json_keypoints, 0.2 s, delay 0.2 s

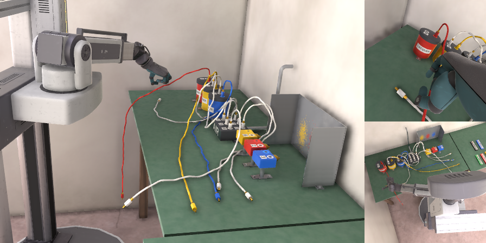R 278 646 898, 3 23 -97, 97 24 9, 8, tips 17 29 104, 18 67 105, 7 36 87, -8 31 78, -18 32 70. Base. Camera 611 -1306 1518, -10 92 -38, 99 13 5
{"arm": {"points": [273.6, 618.5, 1015.1, 264.1, 642.3, 897.0, 291.2, 648.9, 899.5], "thumb": [17.0, 28.7, 103.9], "index": [17.9, 67.1, 105.1], "middle": [6.6, 36.4, 86.8], "ring": [-8.2, 31.4, 77.8], "little": [-18.1, 32.3, 70.0]}, "base": [0.0, 0.0, 0.000]}

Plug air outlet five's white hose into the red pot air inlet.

{"arm": {"points": [270.7, 617.5, 960.5, 242.1, 650.0, 847.7, 270.4, 649.4, 844.0], "thumb": [17.7, 27.9, 103.6], "index": [17.1, 67.5, 105.0], "middle": [6.6, 36.4, 87.0], "ring": [-8.3, 30.5, 76.8], "little": [-17.9, 32.6, 70.6]}, "base": [-0.1, -0.1, 0.000]}
